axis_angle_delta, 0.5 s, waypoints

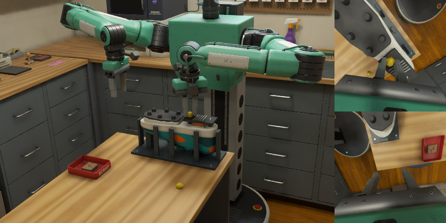R 534 -163 1073, 1 1 -100, 100 9 1, 58. L 507 118 1024, 1 0 -100, -68 73 -1, 21. Base. Camera 1653 691 1547, -80 -47 -37, -49 87 -4

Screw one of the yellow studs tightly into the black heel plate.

right position: 0.0 0.0 0.0
left position: 0.0 0.0 0.0; rotation: 0.01 0.00 -1.00 67.0; gripper: 0.0
base: 0.0 0.0 0.0
